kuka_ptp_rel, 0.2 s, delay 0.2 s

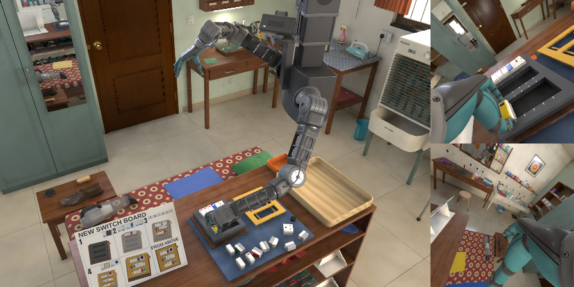R joints 123 8 -90 68 -93 88 -120, 586 39 688, 0 0 -100, 100 0 0, 96, tips 15 -12 123, 21 106 124, 4 106 125, -13 107 122. L joints 20 34 2 57 67 -81 -90, 510 462 84, 0 2 -100, -41 91 2, 29, tips 15 -16 124, 16 -74 125, 7 -45 63, -10 -43 55. Torso joints 540. Base. Camera 647 1582 1380, -10 -81 -58, -99 12 0

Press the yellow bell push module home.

L: PTP_REL {A1 -0.31, A2 1.45, A3 1.06, A4 -1.11, A5 0.98, A6 -0.93, A7 -1.76}
L: GRIP(40.5)
L: SET_thumb({thumb_x 0.0, thumb_y -2.2, thumb_z 0.7})
L: SET_index({index_x -0.5, index_y 1.2, index_z 0.1})
L: SET_middle({middle_x 0.0, middle_y 0.0, middle_z 3.0})
L: SET_ring({ring_x 0.0, ring_y 1.3, ring_z 3.4})
